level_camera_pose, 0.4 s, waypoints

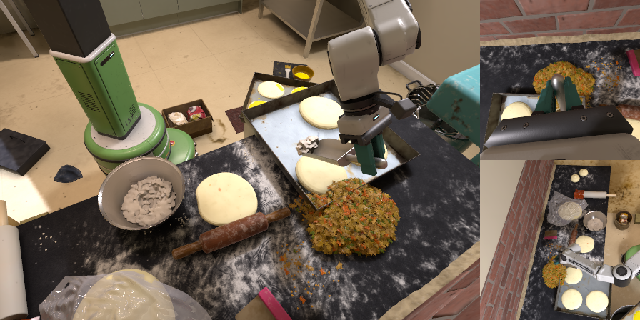R 293 436 318, 40 79 -46, -77 2 -63, 21. Camera 653, 3 80 59, 100 -4 0
R573609329540579454423502437021

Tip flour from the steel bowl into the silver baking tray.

R596609349552575459436502423000
